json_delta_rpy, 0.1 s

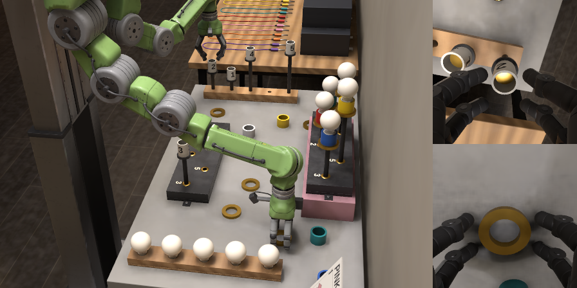R 596 -247 16, 0 0 -100, 0 100 0, 63, tips 18 -40 147, 18 39 147, -18 39 147, -18 -39 147. L 250 543 177, 0 -1 -100, -98 -18 0, 36, tips 19 26 146, 18 -26 147, -18 -26 147, -18 25 147. Base. Camera 679 -1436 1121, -18 81 -56, 98 18 -4

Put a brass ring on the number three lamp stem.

{"right": {"position": {"x": -0.2, "y": -0.2, "z": -1.8}}}
